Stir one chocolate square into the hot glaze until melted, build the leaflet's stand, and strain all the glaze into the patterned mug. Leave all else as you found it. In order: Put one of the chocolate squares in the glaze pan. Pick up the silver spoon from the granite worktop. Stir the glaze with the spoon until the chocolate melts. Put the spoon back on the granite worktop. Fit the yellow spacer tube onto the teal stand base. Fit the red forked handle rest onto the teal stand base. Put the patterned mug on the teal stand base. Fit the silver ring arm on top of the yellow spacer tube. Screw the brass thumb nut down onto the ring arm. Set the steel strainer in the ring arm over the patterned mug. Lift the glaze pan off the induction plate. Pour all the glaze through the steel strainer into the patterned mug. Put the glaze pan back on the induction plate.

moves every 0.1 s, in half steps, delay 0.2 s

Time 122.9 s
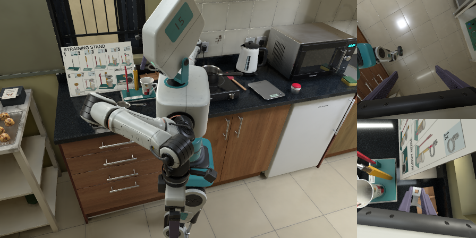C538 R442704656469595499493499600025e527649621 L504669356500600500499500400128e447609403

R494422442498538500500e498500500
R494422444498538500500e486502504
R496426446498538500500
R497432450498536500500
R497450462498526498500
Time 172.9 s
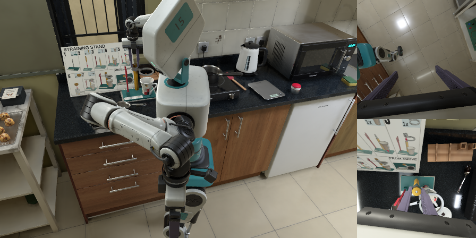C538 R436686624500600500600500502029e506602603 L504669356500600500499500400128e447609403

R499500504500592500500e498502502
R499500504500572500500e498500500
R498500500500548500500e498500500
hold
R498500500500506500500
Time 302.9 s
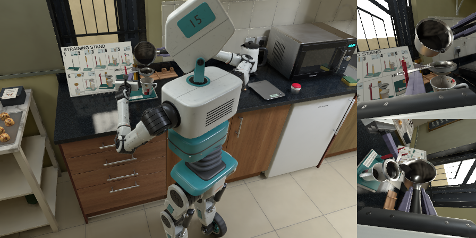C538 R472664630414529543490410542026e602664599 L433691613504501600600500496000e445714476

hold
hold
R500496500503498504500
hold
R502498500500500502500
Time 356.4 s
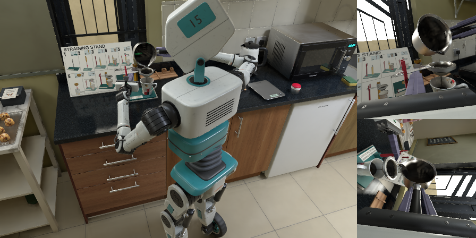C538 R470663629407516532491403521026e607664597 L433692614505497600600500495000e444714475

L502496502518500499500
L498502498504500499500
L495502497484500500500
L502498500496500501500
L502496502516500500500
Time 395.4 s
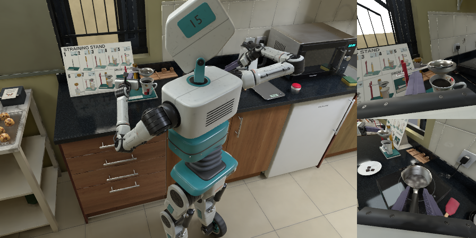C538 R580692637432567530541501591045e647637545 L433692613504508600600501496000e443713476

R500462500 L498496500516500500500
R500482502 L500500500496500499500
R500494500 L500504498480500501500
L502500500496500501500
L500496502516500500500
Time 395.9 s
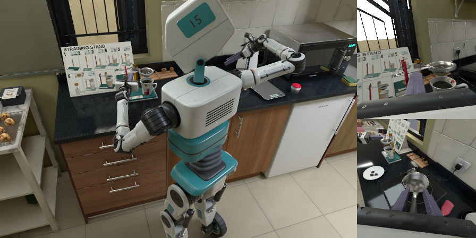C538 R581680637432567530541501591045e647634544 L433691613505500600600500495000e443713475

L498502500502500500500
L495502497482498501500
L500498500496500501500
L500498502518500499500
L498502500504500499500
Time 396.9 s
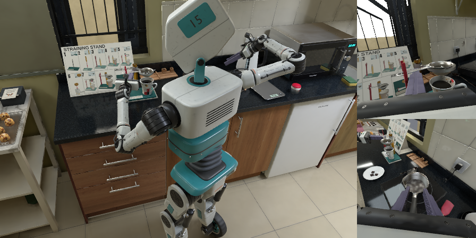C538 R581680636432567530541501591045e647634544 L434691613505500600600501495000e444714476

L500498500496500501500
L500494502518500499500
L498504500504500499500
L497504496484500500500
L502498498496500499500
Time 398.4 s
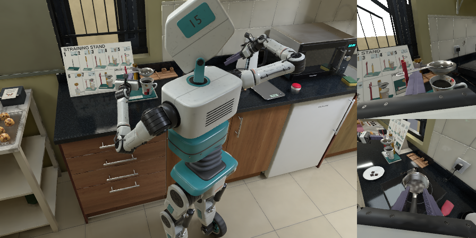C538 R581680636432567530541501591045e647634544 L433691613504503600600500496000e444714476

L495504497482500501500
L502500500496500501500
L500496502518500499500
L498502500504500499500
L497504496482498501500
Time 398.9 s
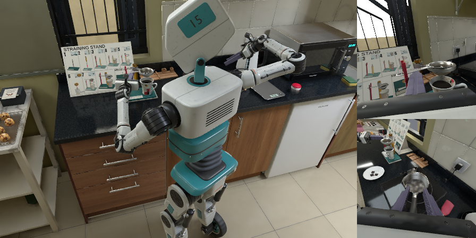C538 R581680636432567530541501591045e647634544 L434691613505500600600500495000e444714476

L502498500496500501500
L500496502520500499500
L496500501512498498500
L496502499494498499500
L500500500490500499500
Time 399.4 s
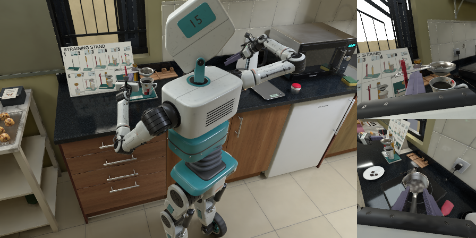C538 R581680636432567530541501591045e647634544 L433692613504496600600500496000e443714475

L500502500
hold
hold
L502494502512502500500
L502492502520502501500
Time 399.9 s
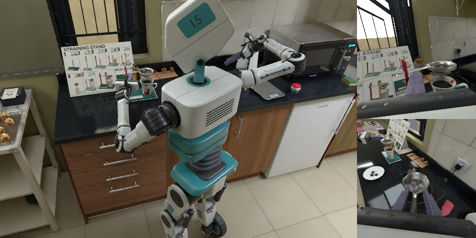C538 R581680636432567530541501591045e647634544 L433692613504500600600500496000e444714476

L498500498504500501500
L500504498484498500500
L502504498474498500500
L498506498476500499500
L496502501496500501500
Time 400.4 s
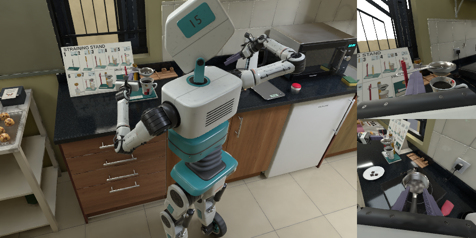C538 R581680636432567530541501591045e647634544 L434691613504501600600500496000e443714475

L498496500516500500500
L500498500522500499500
L500496502516500500500
L500500500496500501500
L500502498480500501500
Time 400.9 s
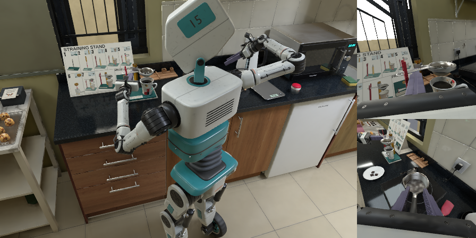C538 R581680636432567530541501591045e647634544 L433691613504497600600500496000e444714475

L500500500496500501500
L500496502516500500500
L500504500502500500500
L498504498482500501500
L500498500498500500500
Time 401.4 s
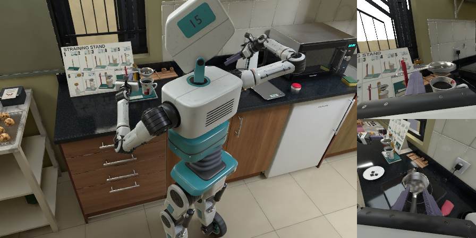C538 R581680636432567530541501591045e647634544 L433691613505497600600500495000e443714475

L500496502518500499500
L498504500502498500500
L497502496482498501500
L502498498498500498500
L500496502518500499500
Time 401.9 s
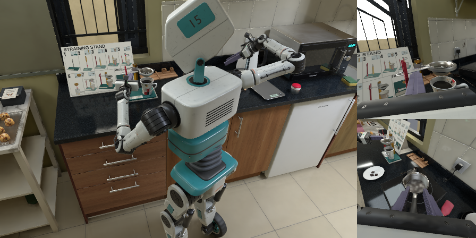C538 R581680636432567530541501591045e647634544 L433691613504503600600500496000e445714476

L496504501502500500500
L498504498482500501500
L502498500498500500500
L500496502518500499500
L498504500502500500500
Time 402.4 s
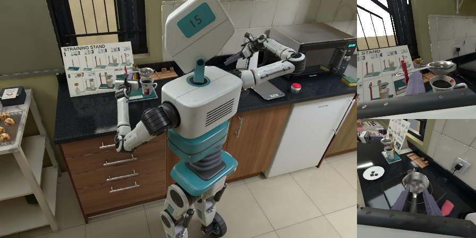C538 R581680636432567530541501591045e647634544 L434691613505501600600500495000e444714476

L498504498482500501500
L500498500496500501500
L500496502518500499500
L498504498504500499500
L497504496482498501500
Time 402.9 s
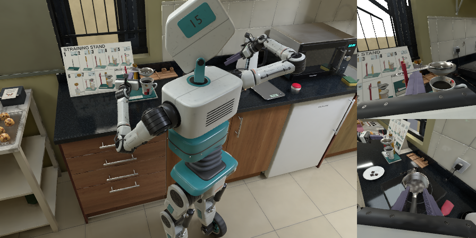C538 R581680636432567530541501591045e647634544 L434691613505500600600500495000e444714476

L502498500496498501500
L500496502518500499500
L498502500504500499500
L496502499482500501500
L502500500496500501500
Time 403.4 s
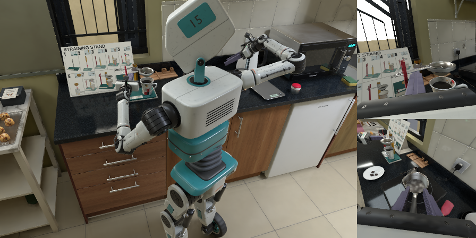C538 R581680636432567530541501591045e647634544 L433692613505497600600500495000e444714475

L500496502518500499500
L498504500504500499500
L497502496482498501500
L502500498496500501500
L500498502518500499500
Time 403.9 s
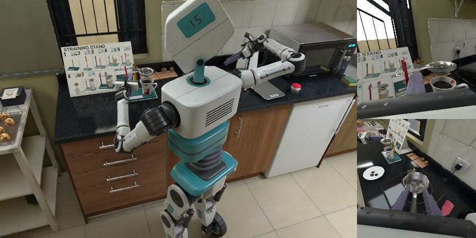C538 R581680636432567530541501591045e647634544 L433691613505501600600500495000e444714475

L496502501504500499500
L498504498482500501500
L502498500496500501500
L500496502518500499500
L496502501512498498500
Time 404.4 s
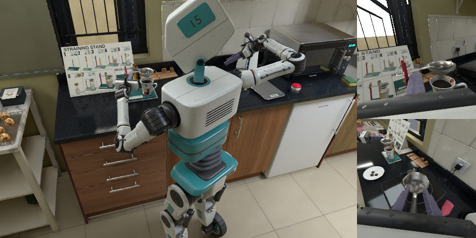C538 R581680636432567530541501591045e647634544 L434691613505502600600501495000e444714476

L496502499494498499500
hold
L500500500496500501500
hold
hold
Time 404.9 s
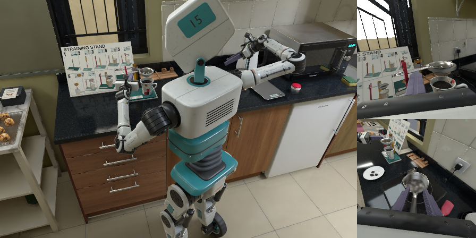C538 R581680636432567530541501591045e647634544 L433691613504500600600500496000e445714476

hold
L502494502510500501500
L506488501522502499500
L500488500524500499500e474488488
L492490499e489494495
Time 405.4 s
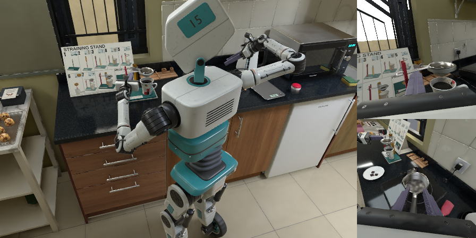C538 R581680636432567530541501591045e647634544 L434690614505495600600500495000e444714475

L496488501e500500502
L504490499492502501500e499498504
L504500499482502501500e501498506
L498506498474500500500
L497508496470498500500
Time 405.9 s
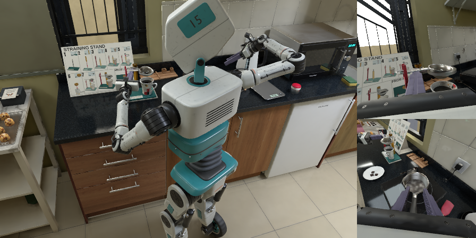C538 R581680636432567530541501591045e647634544 L434688613505493600600500495000e441713475

L499510496468498501500
L497512496478498501500
L500512500496500501500
L500510502516502500500
L501506504528500500500
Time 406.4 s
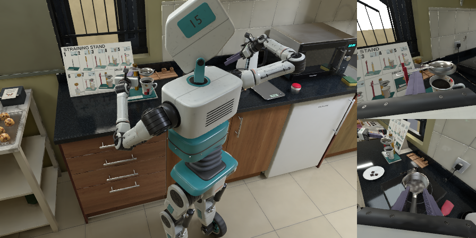C538 R581680636432567530541501591045e647634544 L433690613504514599600500496000e443712479

L500502502528500498500
L500498500520500499500
L498500500496500501500
L500504498478500501500
L500500500494500501500
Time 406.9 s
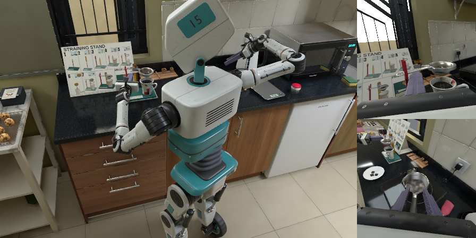C538 R581680636432567530541501591045e647634544 L433692613505496600600500495000e442713474

L500496502516500500500
L498502500504500499500
L497504496484498500500
L502498500496500501500
L500496502516500500500
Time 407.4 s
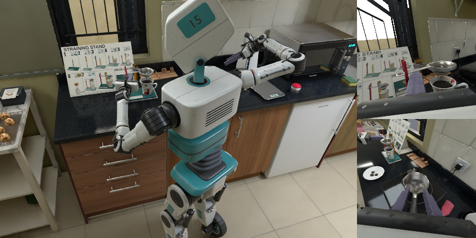C538 R581680636432567530541501591045e647634544 L433692613505501600600500495000e443713475

L498500500504500499500
L497504496484500500500
L502498500496500499500
L500496502516500500500
L498504500504500499500
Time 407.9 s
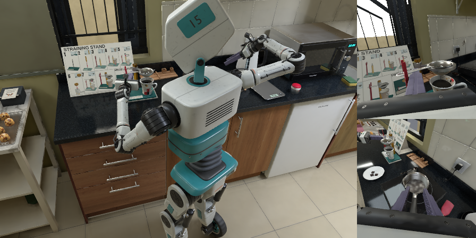C538 R581680636432567530541501591045e647634544 L433691613505503600600500495000e443714476

L496504499484498500500
L502498500496500501500
L500496502518500499500
L498502500504500499500
L497504496482498501500
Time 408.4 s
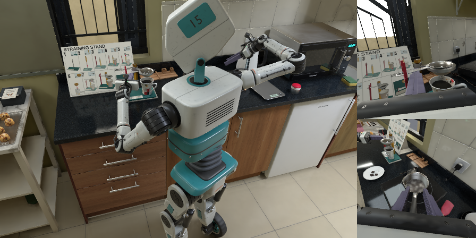C538 R581680636432567530541501591045e647634544 L434691613505497600600500495000e443714475

L502498500496500501500
L500496502518500499500
L496500501512498498500
L496502499494498499500
hold
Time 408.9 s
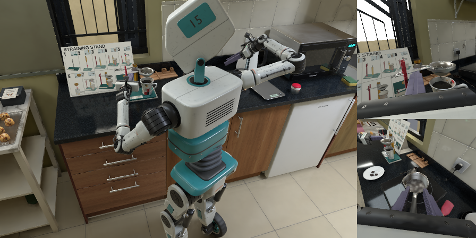C538 R581680636432567530541501591045e647634544 L433692613504496600600500496000e443714475

L498500500496500501500
L498502500
hold
hold
hold
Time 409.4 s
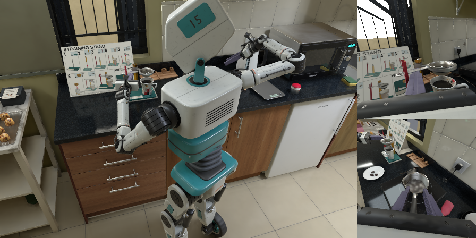C538 R581680636432567530541501591045e647634544 L433692613504500600600500496000e444714475

hold
hold
hold
hold
L502492500510502501500
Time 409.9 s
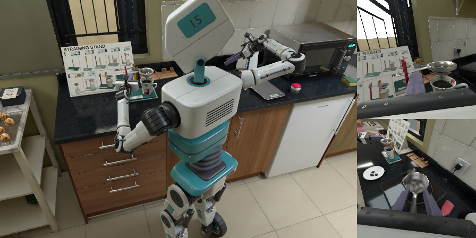C538 R581680636432567530541501591045e647634544 L433692613504500600600500496000e444714475

L506484501520502499500
L500486502522500499500e476488489
L496490501514498500500e485492496
L494490499e496498501
L504490499494502501500e498496502
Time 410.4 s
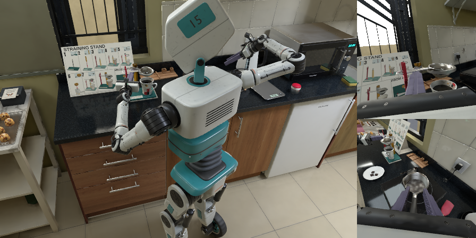C538 R581680636432567530541501591045e647634544 L433689614504487599600500496000e440712473

L504498499482502501500e499496504
L500502498478500499500
L498508498472498500500
L499512496466500501500
L497510496476500501500
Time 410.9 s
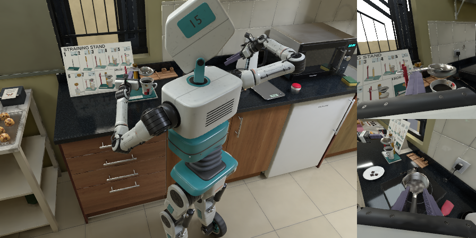C538 R581680636432567530541501591045e647634544 L433689613504503600600500496000e442712476

L498512498
L500512502508500499500
L503508504526500498500e516520484
L500502502530500500500
L498498502524500501500
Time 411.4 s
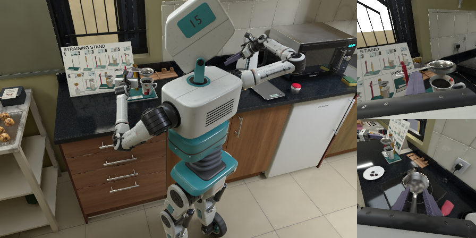C538 R581680636432567530541501591045e647634544 L433692613505505600600500495000e443713476

L498498500502500500500
L500504498480500501500
L502502498488500500500
L500496502514500500500
L498500500510500499500
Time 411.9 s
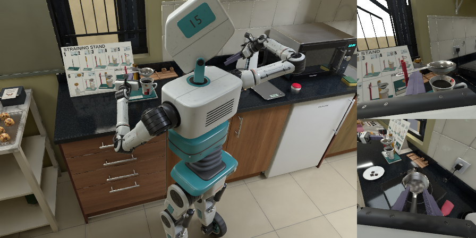C538 R581680636432567530541501591045e647634544 L434691613505503600600500495000e443713476

L495504497486498500500
L502500500490500501500
L500496502516500500500
L496500501516498498500
L496502499498498498500
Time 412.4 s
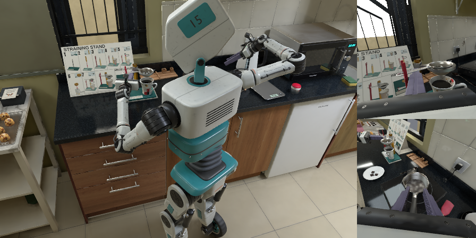C538 R581680636432567530541501591045e647634544 L434691613505500600600501495000e443713476

L504494499496500501500
L504490501510502501500
L502486502520502501500e474486490
L494488501518498499500e481488493
L494488501e494496499
